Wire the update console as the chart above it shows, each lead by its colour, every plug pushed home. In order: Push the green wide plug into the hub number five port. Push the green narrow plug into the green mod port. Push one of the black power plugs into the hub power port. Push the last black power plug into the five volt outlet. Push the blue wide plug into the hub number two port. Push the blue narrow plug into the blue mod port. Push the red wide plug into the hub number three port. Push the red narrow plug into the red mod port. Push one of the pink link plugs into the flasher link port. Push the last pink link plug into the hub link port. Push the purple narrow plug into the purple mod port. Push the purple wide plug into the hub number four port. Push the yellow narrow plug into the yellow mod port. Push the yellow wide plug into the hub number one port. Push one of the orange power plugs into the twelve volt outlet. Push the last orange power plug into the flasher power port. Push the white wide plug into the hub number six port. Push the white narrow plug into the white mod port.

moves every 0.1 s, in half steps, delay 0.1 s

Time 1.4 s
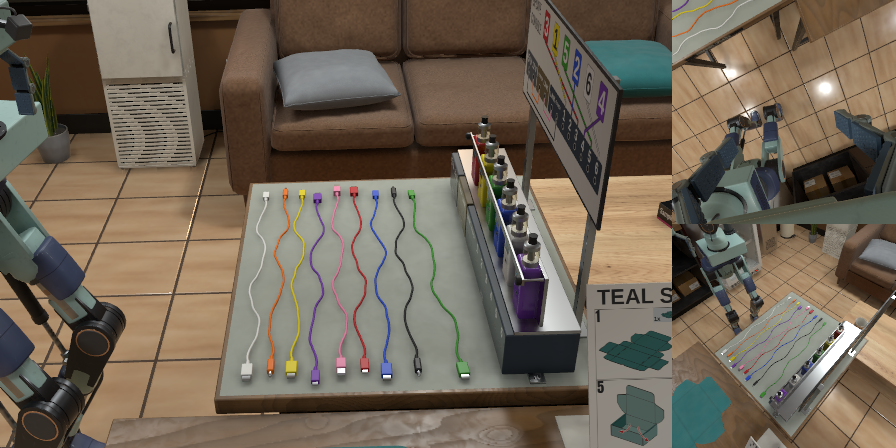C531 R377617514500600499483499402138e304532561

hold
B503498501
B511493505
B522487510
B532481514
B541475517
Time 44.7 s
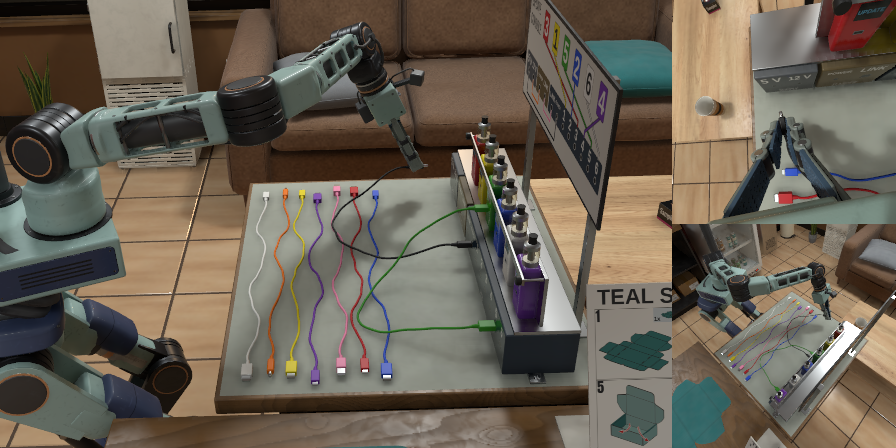C531 R534684621543590507517499402010e464620538

R516500461500506500500 B500500517
R515500465500506500500 B500500516
R513500469500506500500 B500500514
R512500472500504500500e498506484 B500500513
R510500476500504500500 B500500511
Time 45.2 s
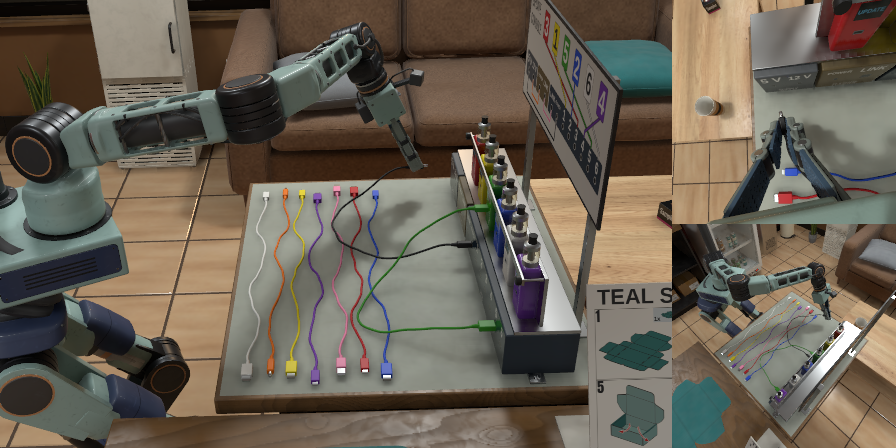C531 R534684621543590507517499402010e464620538

R508500480500504500500 B500500509
R507500483 B500500507
R505500487500502500500 B500500506
R504500491 B500500504
R502500494500502500500 B500500503
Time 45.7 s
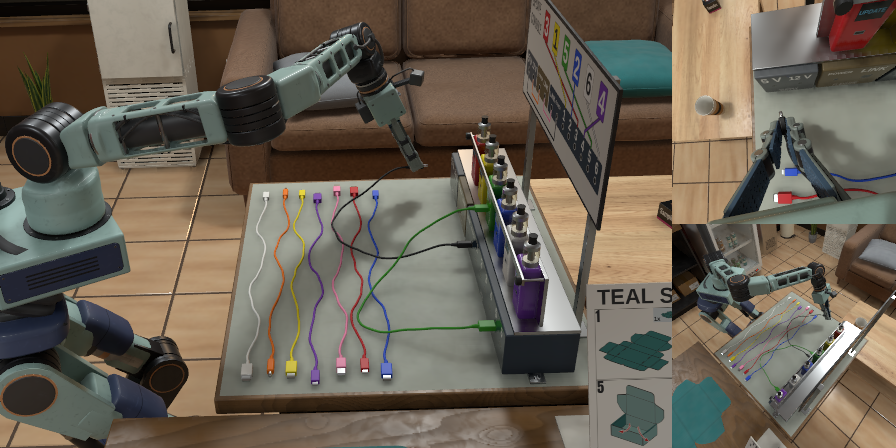C531 R534685621543590507518500402010e464620538

hold
hold
hold
R508508506500506500500
R517514511500512500500e505494530
R524522514500518500500e503482545
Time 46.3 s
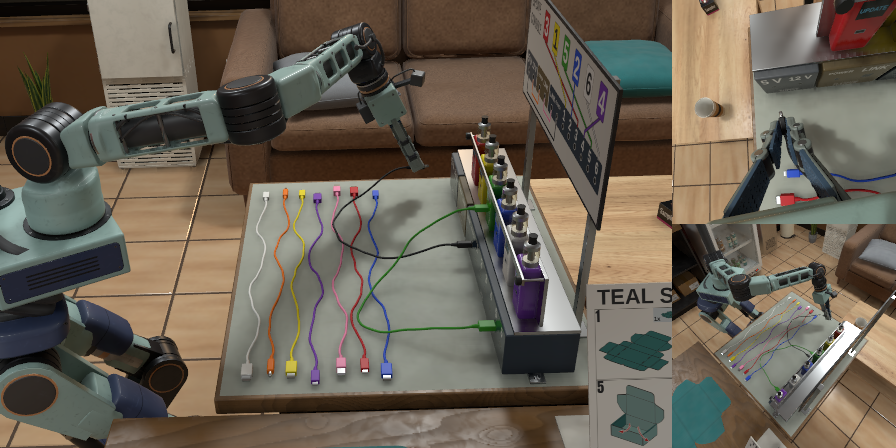C531 R535686622543590505513499401010e464620542

R528520516500520500500e502480553
R533520514500516500500e504490554
R532518511501510498500e502492542
R526512504501506498500e499492528
R519506501e499494517
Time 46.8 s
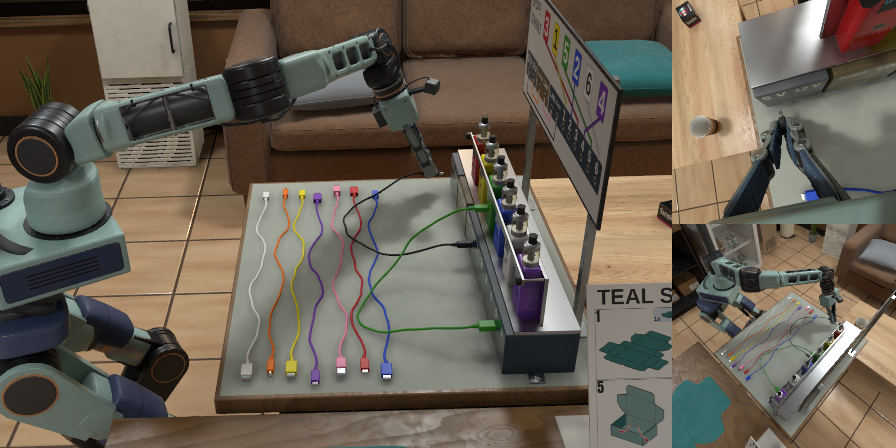C531 R543691625543590500500499400010e464616554

hold
R502502501
R500500500
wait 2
R504500500
R507500499
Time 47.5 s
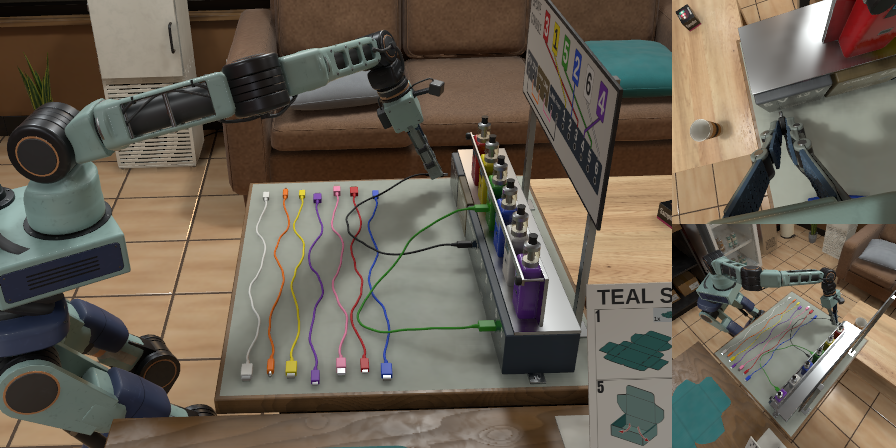C531 R545691625543590500500500400010e465616555

R506500500
R506500500
R511500500
R515500500
R520500500
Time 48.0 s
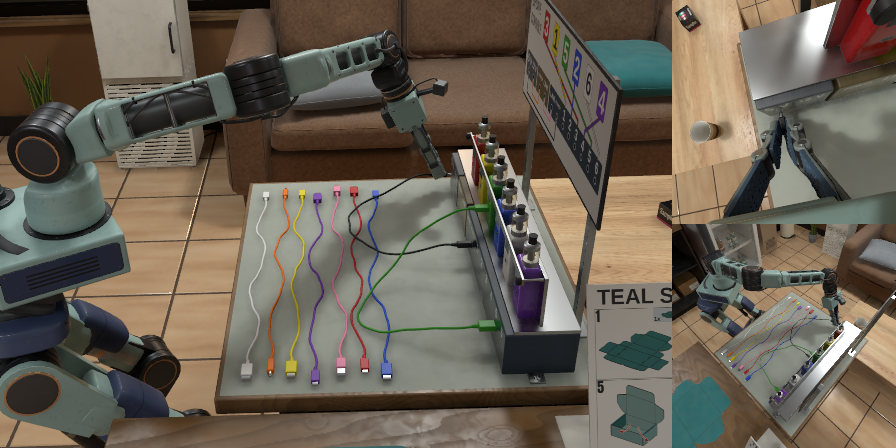C531 R547691626543590500500500400010e465618556

R524500499
R526502500
R526502500
hold
hold
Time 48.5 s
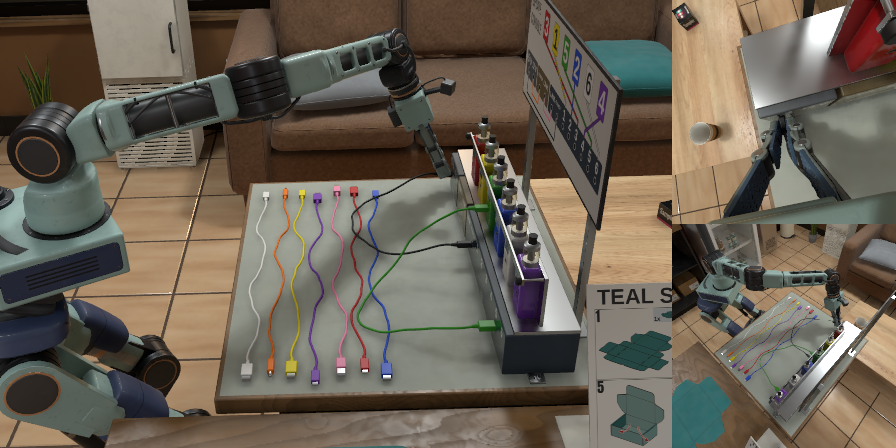C531 R549691626541591499500499400010e465619559

hold
R509500499
R501500498500498496510
R501500498501498498508
R498502499501500498500
hold
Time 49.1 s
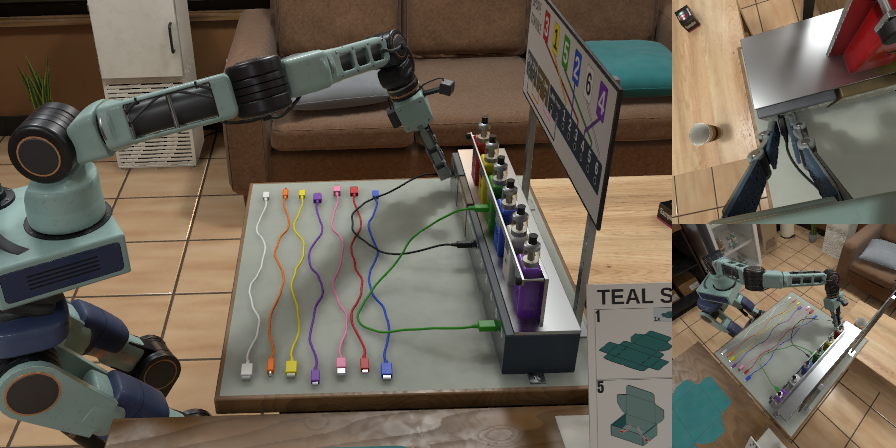C531 R549691625543590500501500400018e465618557

R497496501
R489482500
R474466496
R451454482500506500500
R430452465500514500506
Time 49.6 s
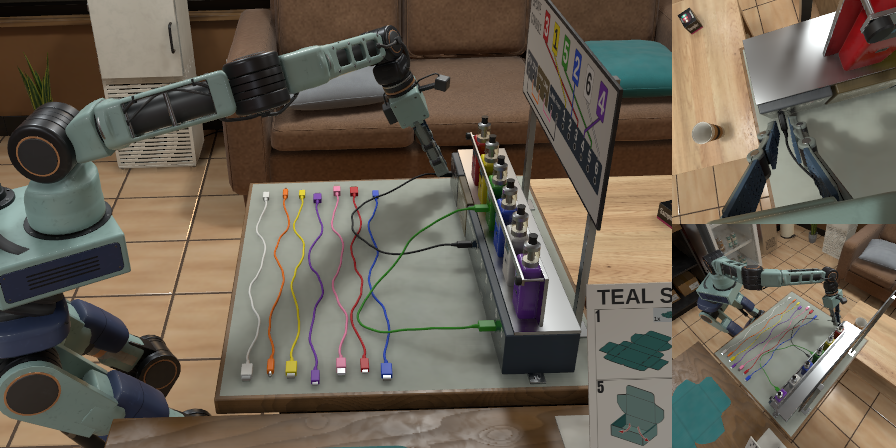C531 R545687625544590500500500400018e463612553

R415462443499520502500
R412476425499528502500
R421490409499534502500
R430496397499536502500e466464432
R451500389500538504500
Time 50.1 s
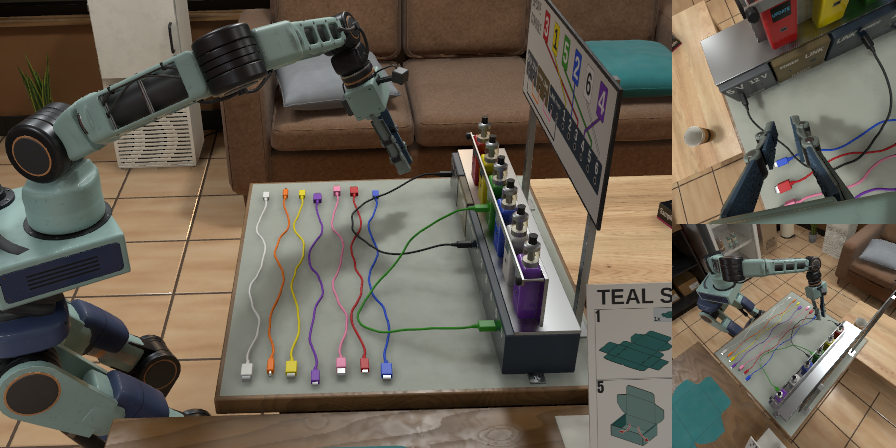C531 R524679606543589490477500403024e454597535

R468502378500542504500
R484504376499544502500
R489506374499544502500
R494506374499546502500
R494506374499546502500
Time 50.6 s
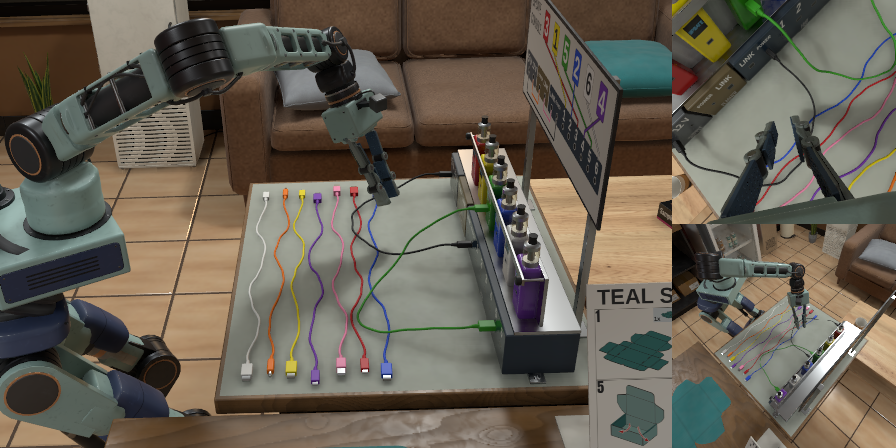C531 R517680573536590475442501419024e445592520

R495504377499546502500e474498459
R495504377499546502500e476502460
R493506376497544501500e476502464
R494504378498542499500e477502467
R495504377498544499500
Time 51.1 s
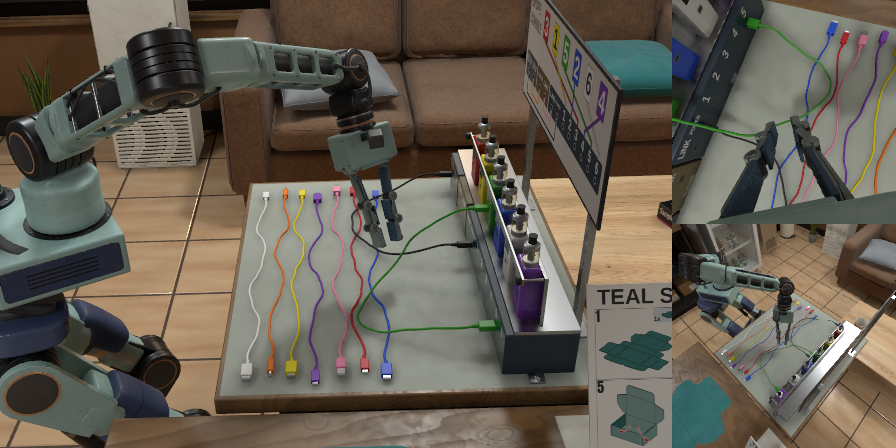C531 R515682540522590463414500449024e438592509

R494506374500542500500
R495506377500538500500
R494508378500536500500
R494516385500534500500
R496522394498528499500
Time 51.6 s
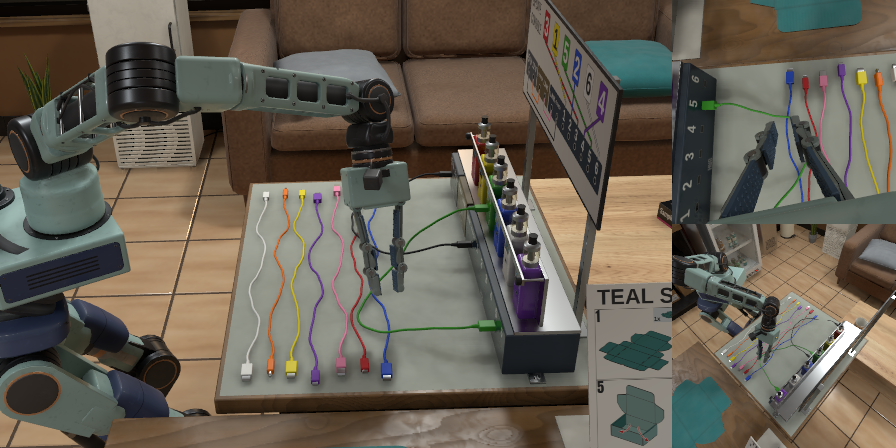C531 R514683506507591458401500484024e432595500

R496526410497522501500
R497530434498516499500
R498528454498510499500
R498520469498506499500
R501512483
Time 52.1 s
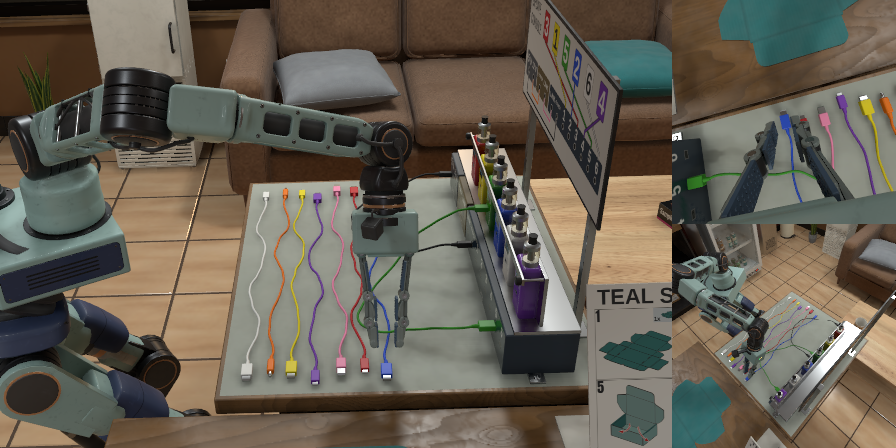C531 R513690487499590457400500501024e432601496

hold
hold
hold
R500516506
R499532508
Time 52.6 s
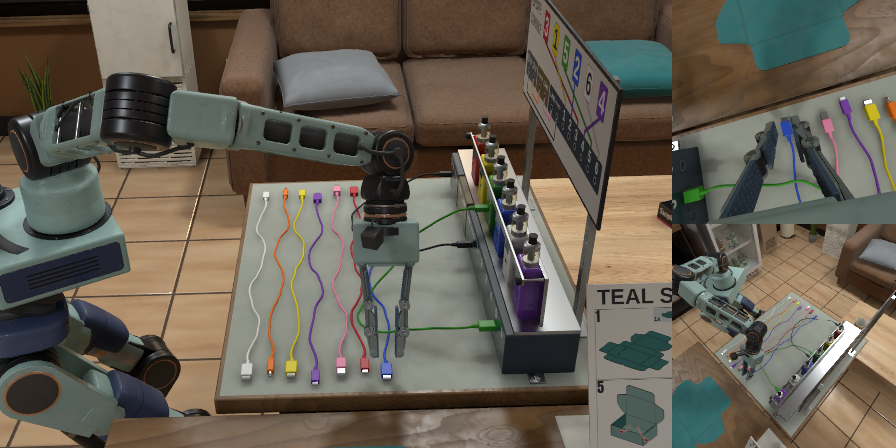C531 R513692486499590457400500502024e433602496

R500536506
R499526502
R499520502
R501514503
R502508501
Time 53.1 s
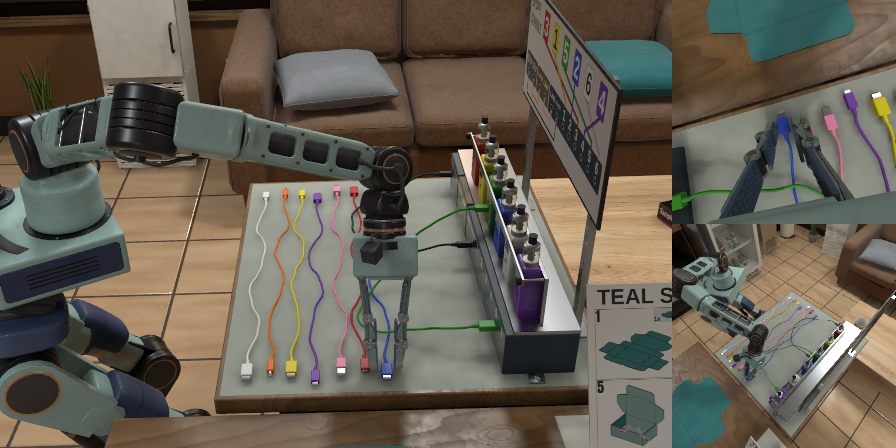C531 R512699487499590457400500502024e434605496

hold
R500502500502500501476
hold
hold
R498502499
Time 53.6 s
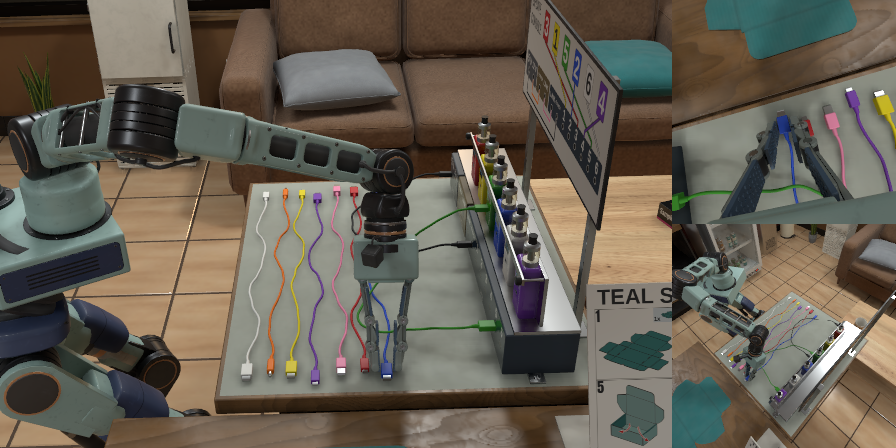C531 R513700487499590457400500502016e434605495

hold
hold
hold
hold
R506484500500498500500
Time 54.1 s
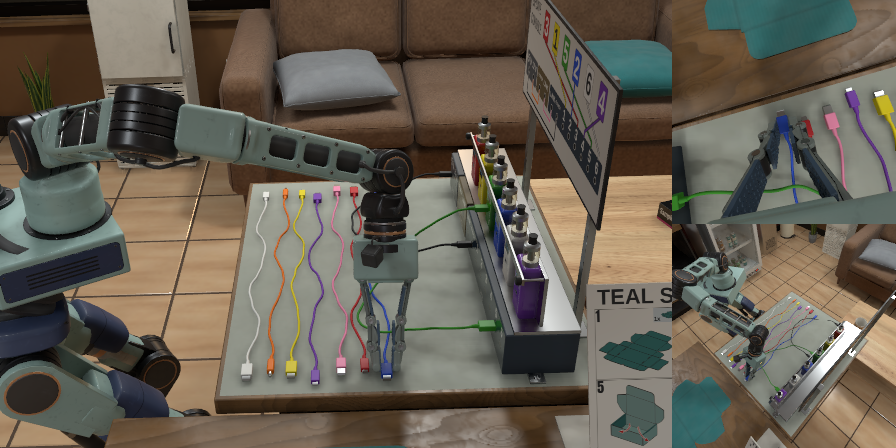C531 R513700487499590457400500502016e434605495

R514468504500496500500
R511466505500482500500
R503478503498464499500
R498482499498454499500e456480475
R498480499501450498500
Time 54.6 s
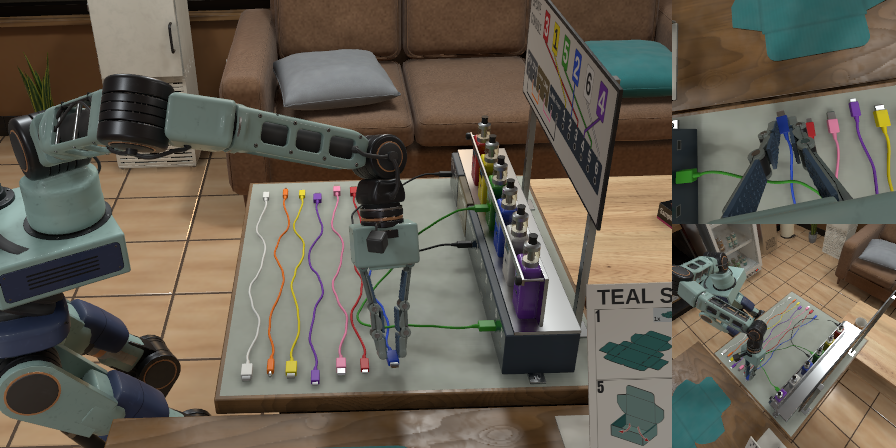C531 R514693488509590457402500478016e429601493

R499480497502450501500
R499480497502450501500
R501482498500450500500
R502482496500450500500
R502480496500450500500
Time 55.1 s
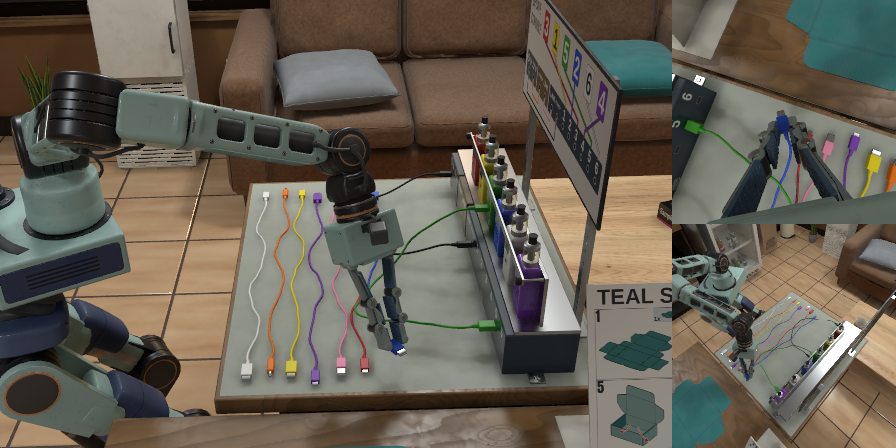C531 R514688487527590466423500436016e416597487

R503480497500450500500
R503480499501450498500
R506480500502448501500
R508478501500448500500
R512480503500450500500
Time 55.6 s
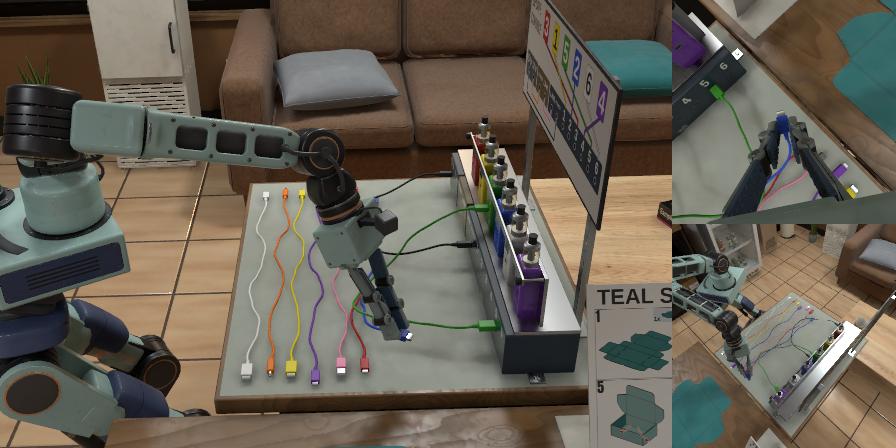C531 R515682487539590483461500408016e405599480

R514478508500450500500
R517478516500452500500e495538481
R527480544500460500500e516528494
R539484573500472500500
R545496599498484499500
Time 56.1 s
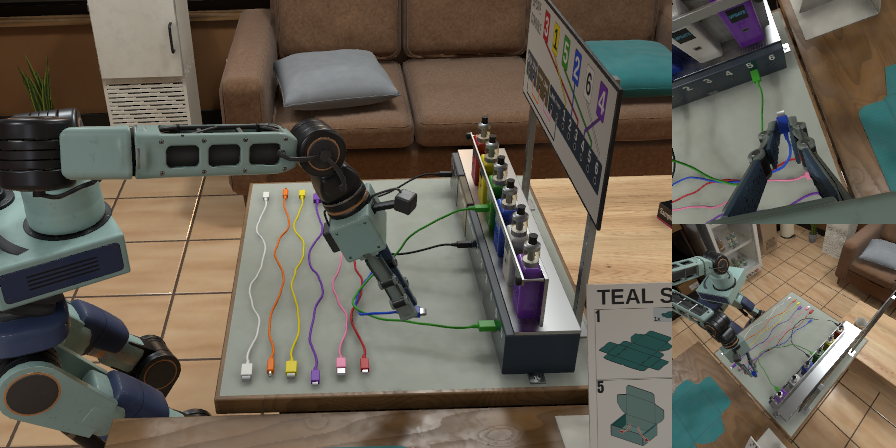C531 R522677496543590499498500400016e407606478

R543512609
R543522615
R543522611500500500500e574500541
R547526602e576512542
R551534586
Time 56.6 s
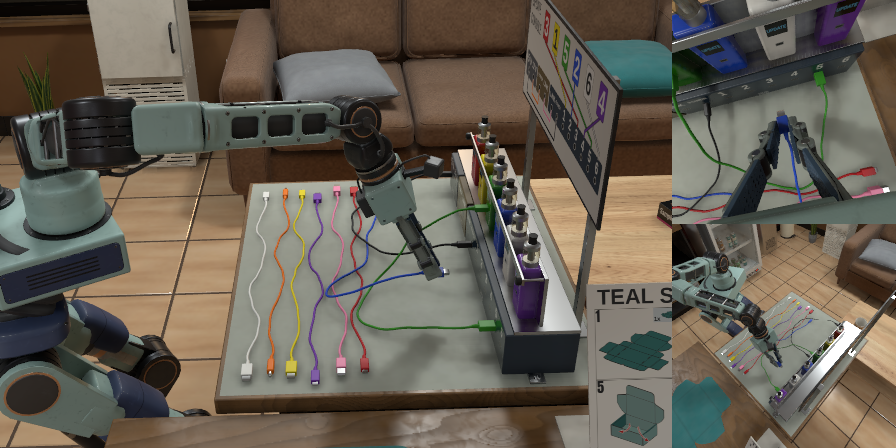C531 R534682526543591499501499400016e426605489

R550540556
R546540530
R535532510
R523524501
R512510498
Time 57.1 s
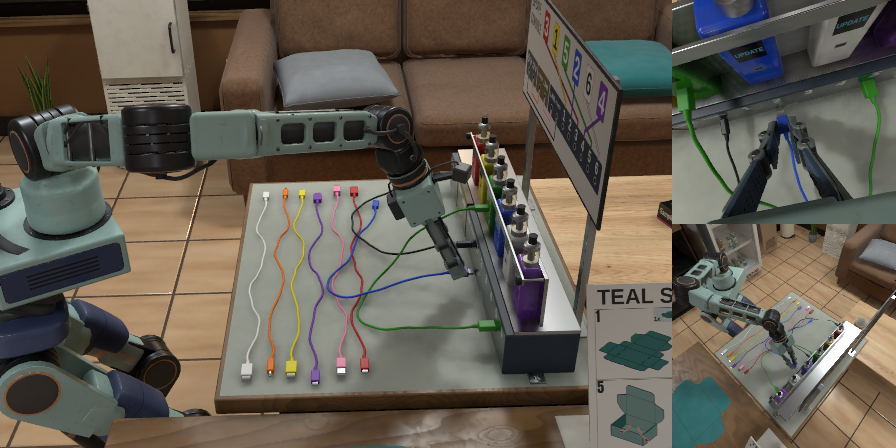C531 R545691534543590500501499400016e438611496

R504504500
hold
hold
R502500501
R504500500
R506500500
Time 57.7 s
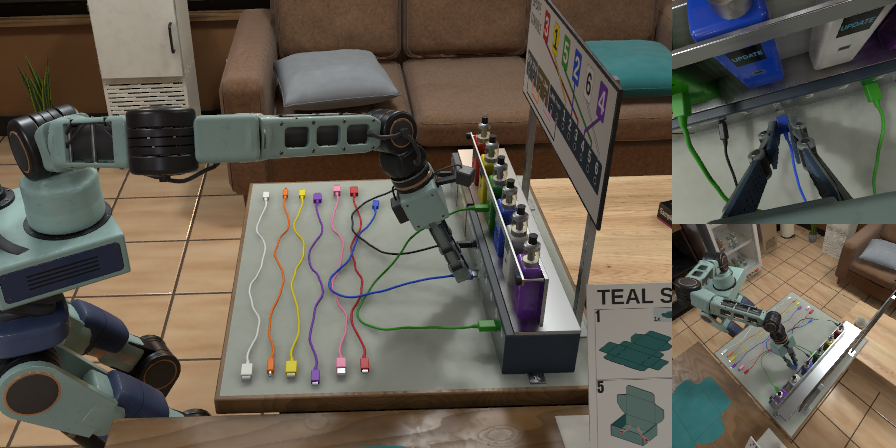C531 R546691534543590500501499400016e439612496

R509500499e507494509
R511500500e507488514
R513498499e509488515
R517500501
R523500501
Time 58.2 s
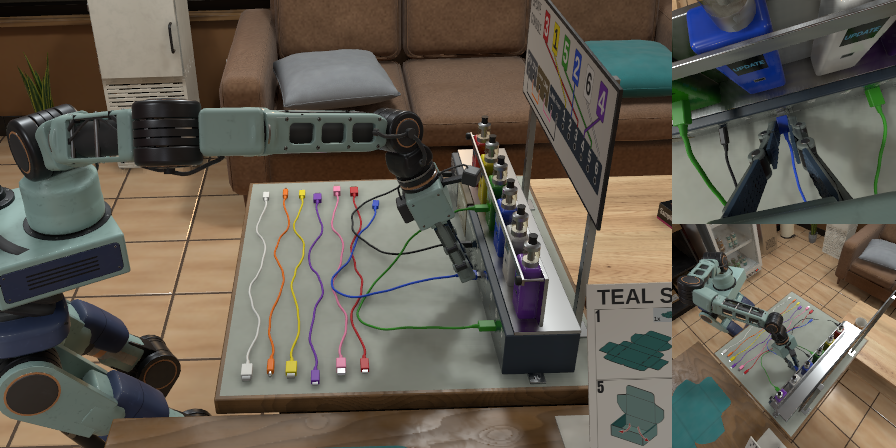C531 R548691534542591500501499400016e441610499

R526500500
R524500499
R520500500
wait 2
R509500499
R500500500500500496510
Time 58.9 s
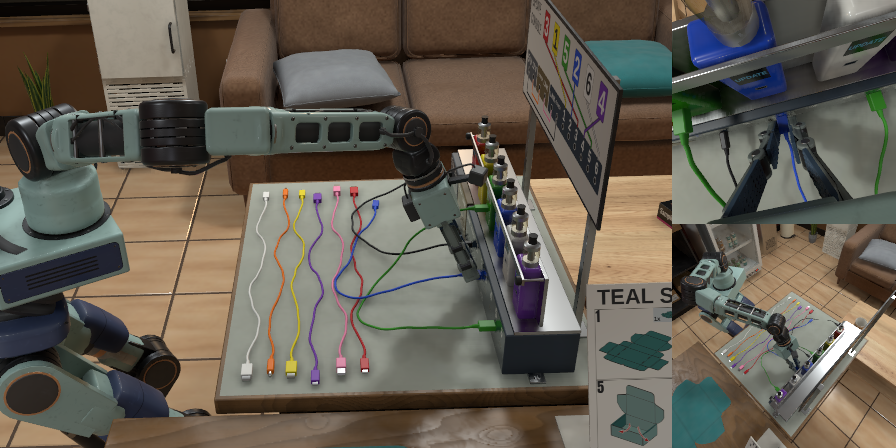C531 R550691534541591499501499400016e442611500

R498500499500500496508
hold
hold
R500496500
R494482500
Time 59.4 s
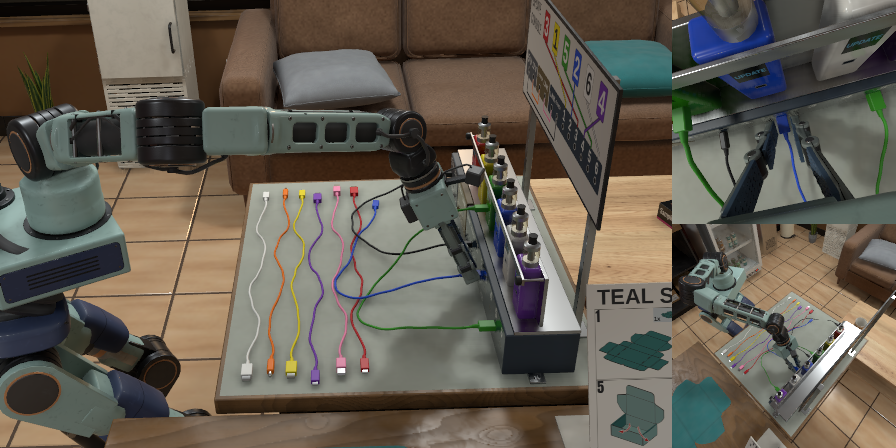C531 R549691534543590499501499400024e441610500

R485462500
R472436504500492500500
R458420506500484500496
R434424518502472501500
R415438532501460503500
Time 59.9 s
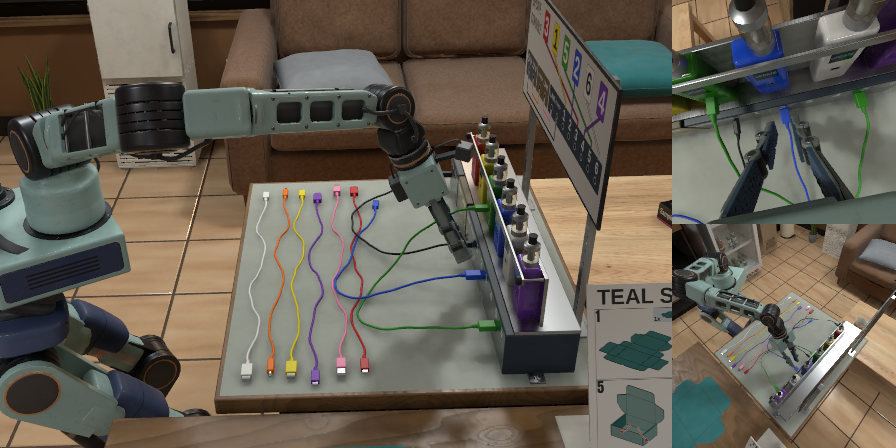C531 R542677535544590503509499400020e431601495

R408466549499454502500e441490460
R413494563499452502500
R430512579501450503500
R452518590501450503500
R470522598501450503500
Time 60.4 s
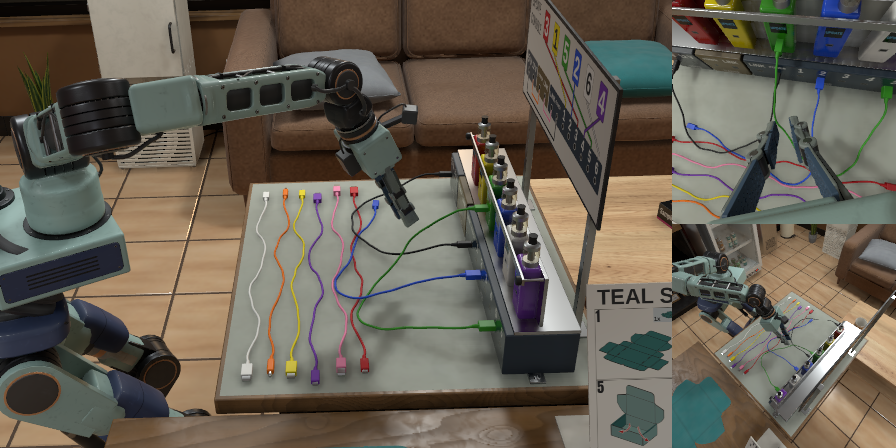C531 R520672551538590520549498413020e423601488

R482524601502450501500e547546511
R489524599502450501500e553534524
R491526600502450501500e556520536
R491526605500450500500e558508548
R490530606500452500500e560506558
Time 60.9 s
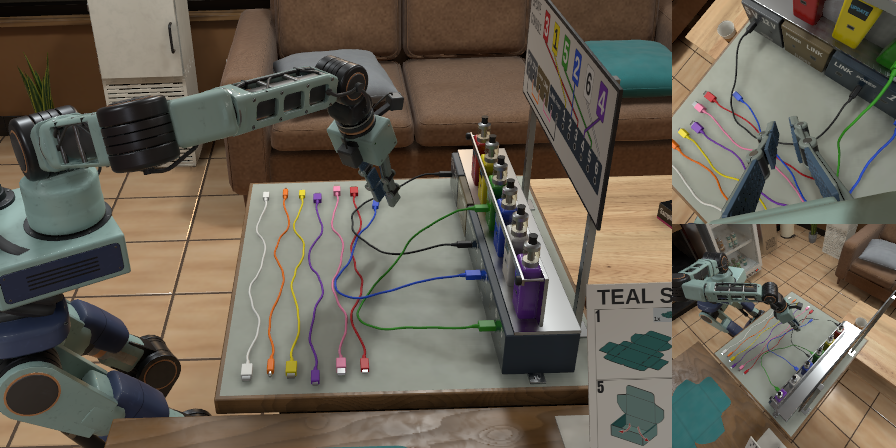C531 R516678579524591535583499445020e437608497

R491534605500456500500e559508561
R492538596500462500500e555512562
R493538579500470500500e543512553
R495536565501476498500e534504549
R497528544503486499500e522502535
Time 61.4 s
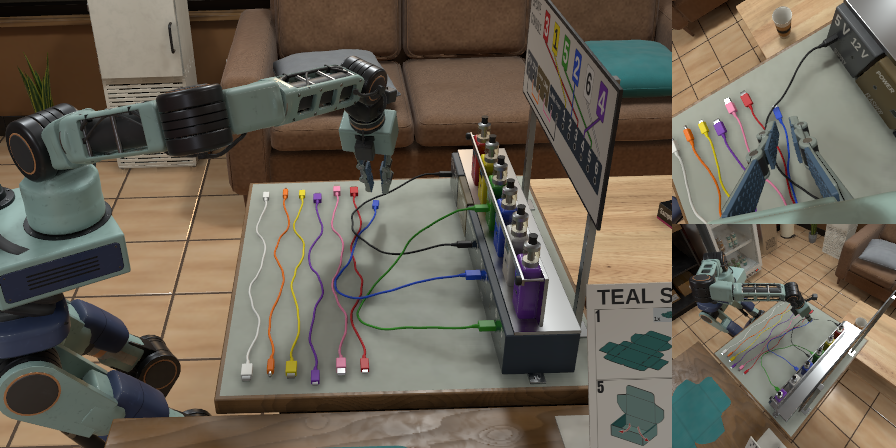C531 R514688604510591540597499478020e450610512

R498520530502494501500
R499510513500498500500
R498504504
hold
hold
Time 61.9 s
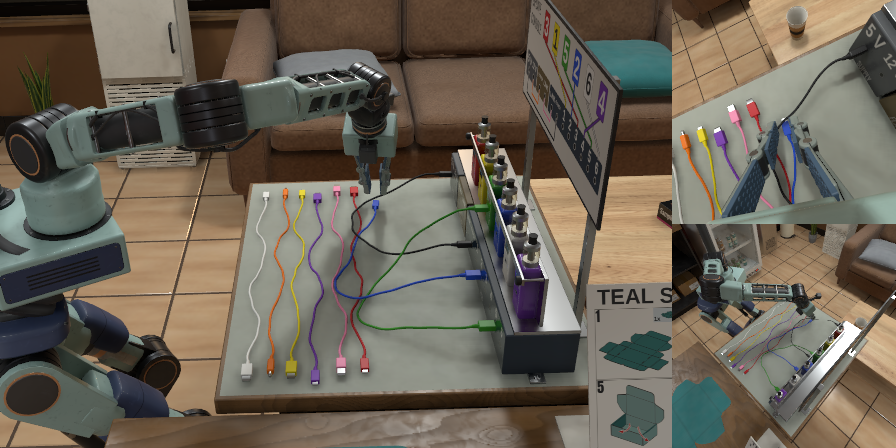C531 R514692609508591541598499483020e452611515

R502504496487498501500
R501508492474496504500
R500508494467496506500
R501506492468496504500
R501504492468496504500
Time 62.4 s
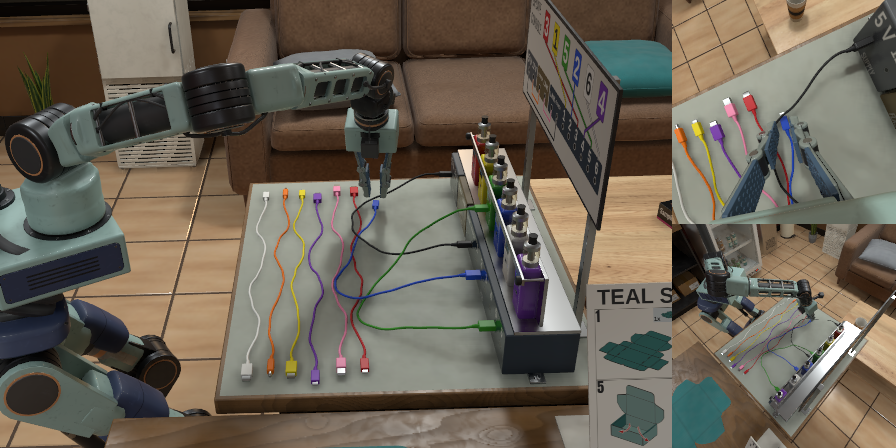C531 R514693608504597524599499485020e456606527

R501508492468498504500
R502520494480498502500
R501530498
R499530497
R499522502
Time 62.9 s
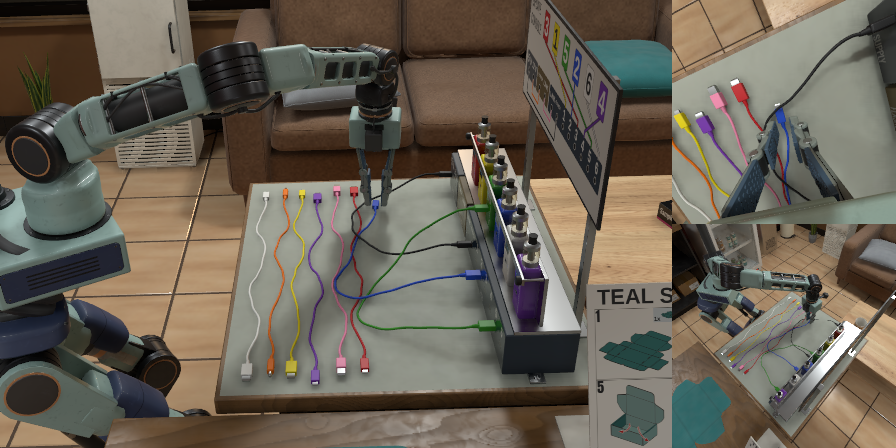C531 R515698606501600507599499487020e459607536

R501512509
R502506516
R502502520
R501500518503500499500
R501500509516500498500
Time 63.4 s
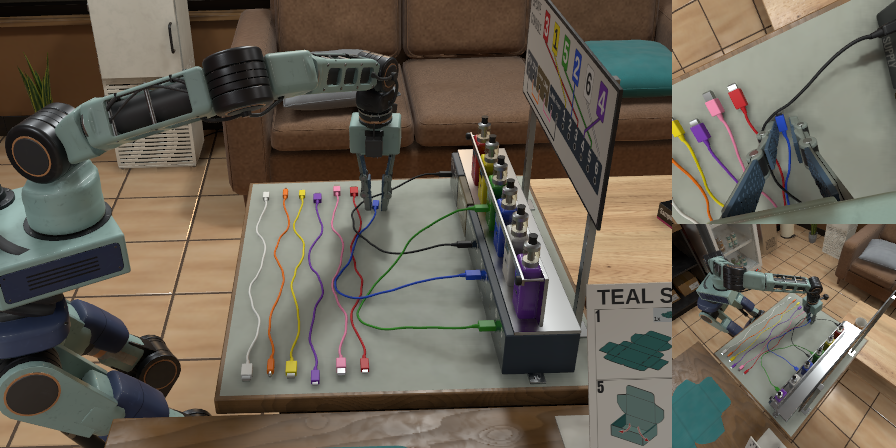C531 R515700609502600507599499487020e460608539

R499498497530500495500
R499498487539500495500
R499498487541500495500e474522407
R499500491532500496500e476516432
R500504496523500497480e484514456
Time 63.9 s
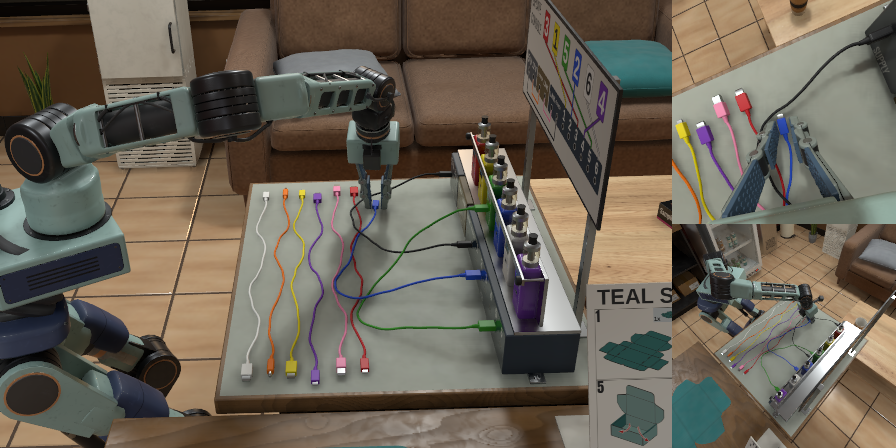C531 R515700608506594535599499487020e455612519

R501504498
R501504498504500502500
hold
hold
hold
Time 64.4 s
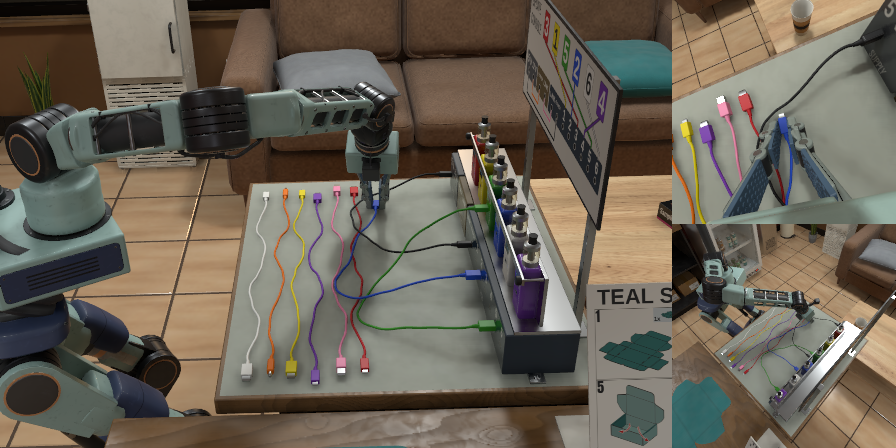C531 R514700608506590542599500487012e454614516

hold
hold
R503486493
R506466485498502499500
R506442470500510500500
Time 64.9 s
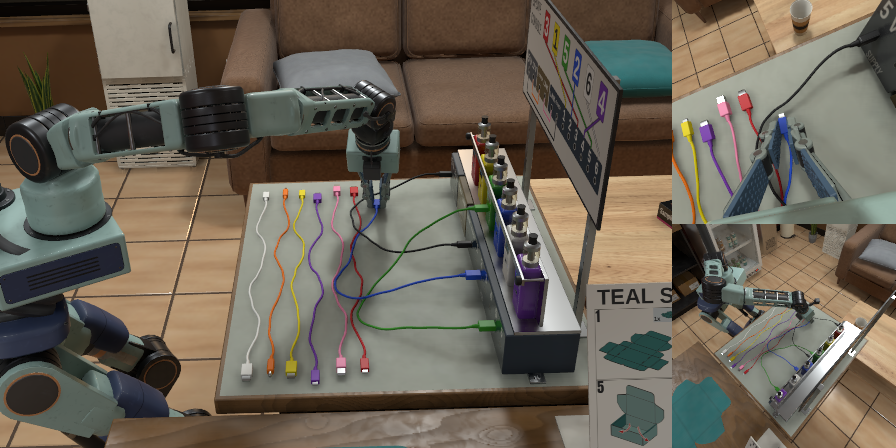C531 R515697606507591542599499486012e452612515

R506432455500520500500
R508430430500530500500
R506440412500536500500
R507448401502542501500
R504458398501546503500
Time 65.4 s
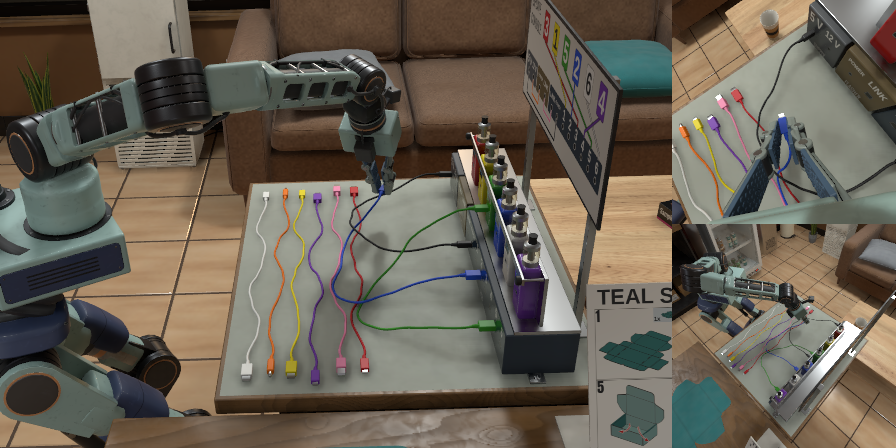C531 R517680586519590539591499458012e438597505

R503464404499546502500
R502464406499546502500
R503464408500546500500
R505466409500546500500
R505468409499546502500
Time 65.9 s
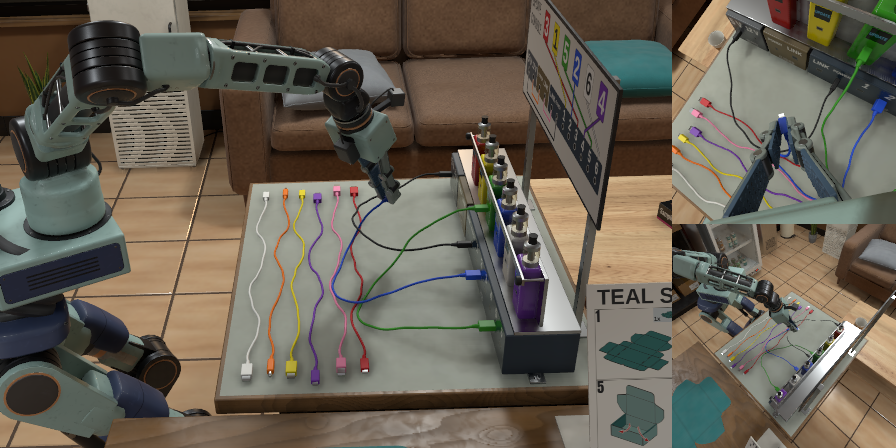C531 R517670561533590528565500424012e420584501

R509468411499546502500
R522472412498546499500
R539478417498546499500
R565496436499544502500
R591510453497544501500
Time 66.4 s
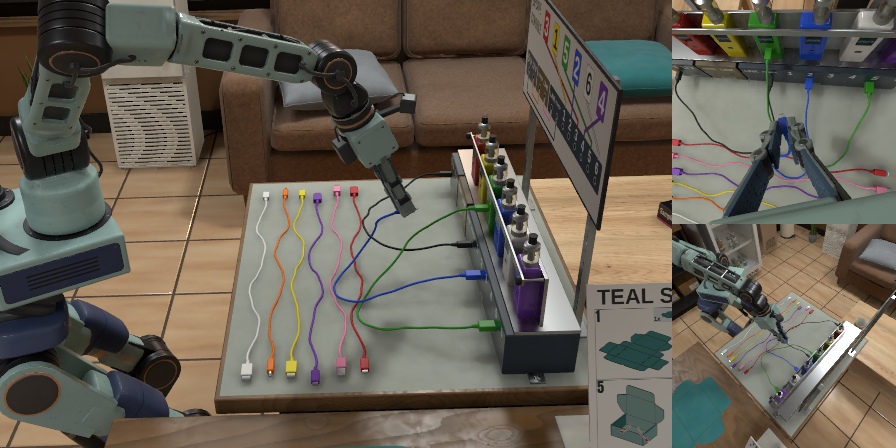C531 R526664539541590512527500404012e417577505

R597522475498538499500
R592526488497532497500
R573524496497522497500
R560520501499514497500
R543516501499508497500
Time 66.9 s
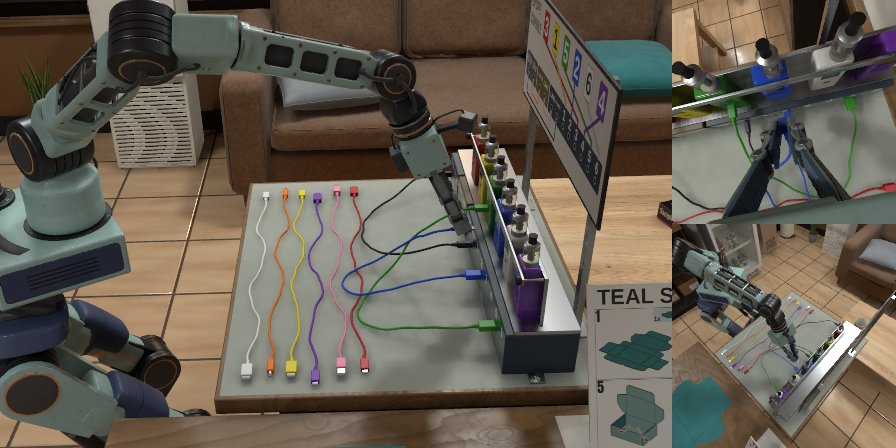C531 R548669535543590500501500400012e436586514

R528512501
R514506504
R504502502
hold
hold
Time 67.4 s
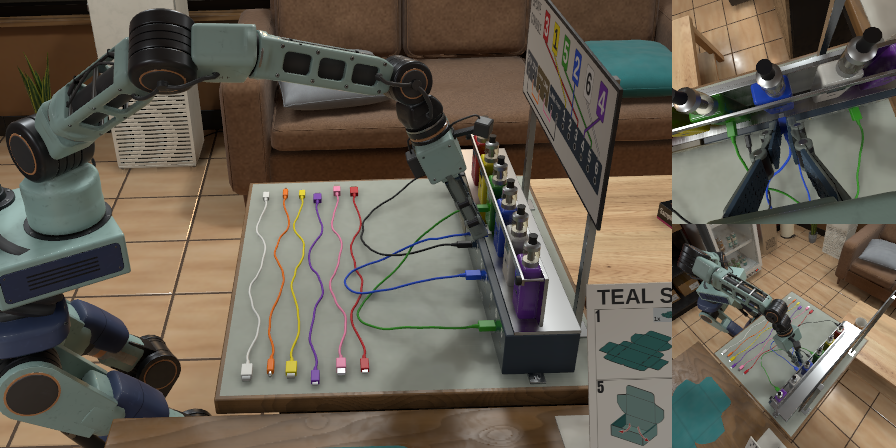C531 R552671535544590499500499400012e439588515

R504500500
R508500501
R508500501
R507500499
R507500499
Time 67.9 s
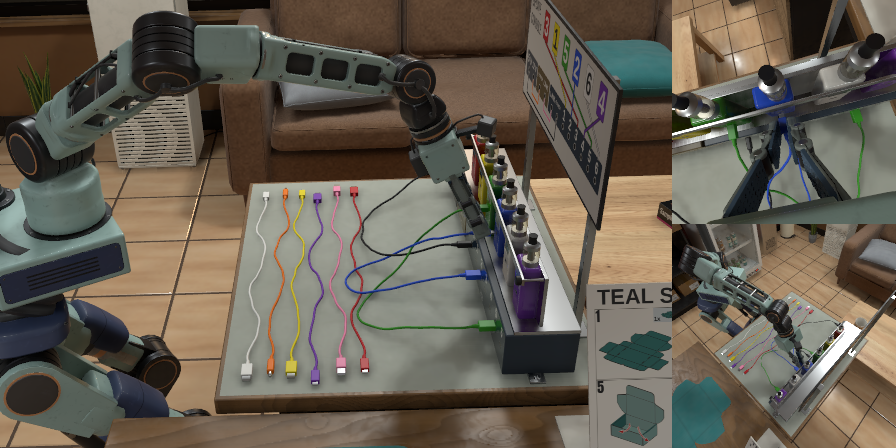C531 R553671535543590499500499400012e440589516

R511500500
R515500500
R520500500500500500500
R523500501
R524500499
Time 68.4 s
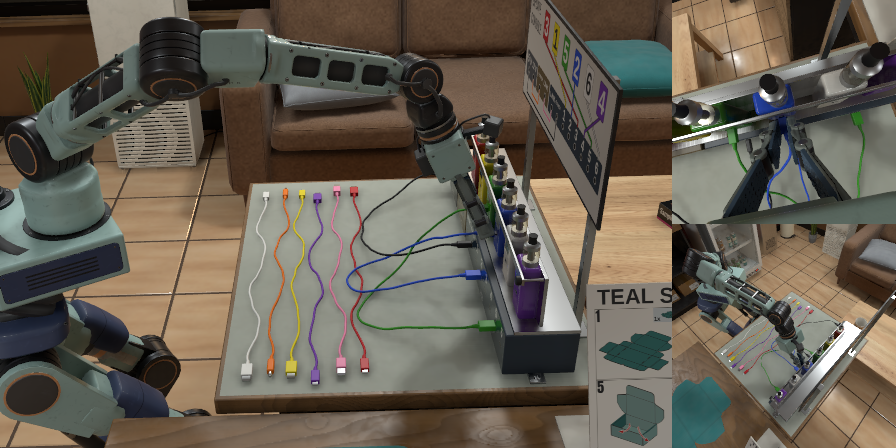C531 R555671535541591499500499400012e443592517

hold
hold
hold
R507500499
R500500500500500496512
R498500499
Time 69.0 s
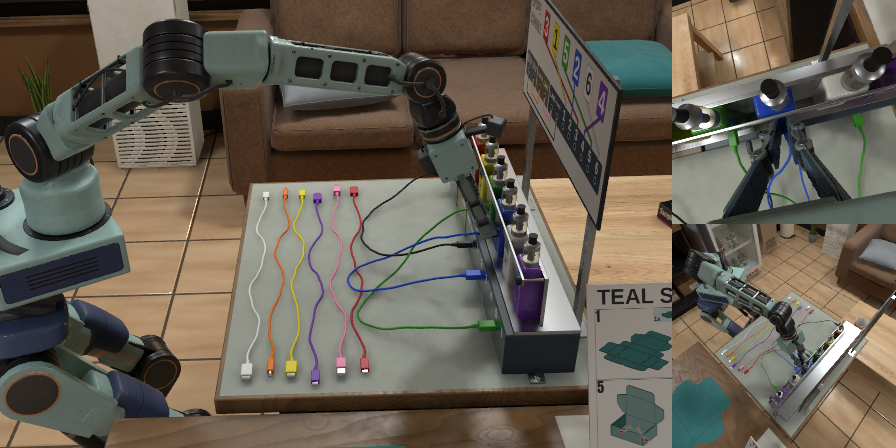C531 R556671535542591499501499400012e442591516

hold
hold
R498498499
R489484500
R475468503500498500500
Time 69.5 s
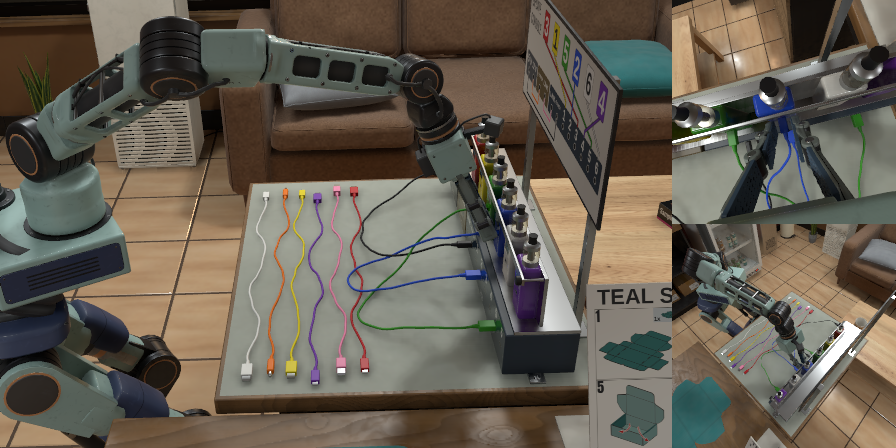C531 R555670535543590499501499400024e441590516

R449456509500492500500
R424454521502484501500
R404466532502472501500
R393482544500462500500
R396498558500454500500
